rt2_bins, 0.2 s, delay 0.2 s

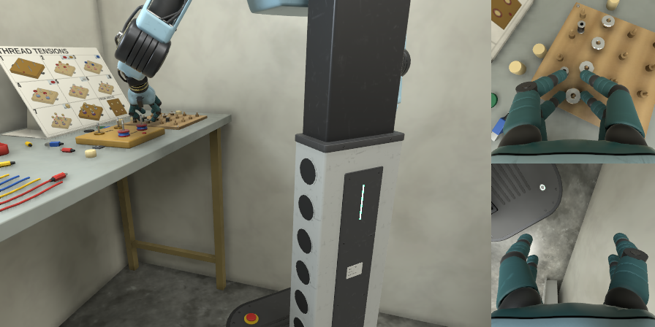R 134 -260 528, 22 -1 -98, 88 -42 20, 112, tips 19 -66 131, 19 66 131, -19 66 131, -19 -66 131. L 535 325 878, 61 -21 -77, -33 -95 0, 18, tips 19 17 131, 19 -16 131, -19 -19 131, -19 19 132. Base. Camera -653 503 1076, 86 -40 -31, -42 -91 -1

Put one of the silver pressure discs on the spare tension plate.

0 128 128 128 128 128 128 0 128 128 128 128 128 128 128 128 128 128 128 128 114 135 152 128 128 134 210 128 128 128 128 128 128 128 129 128 128 127 127 128 128 128
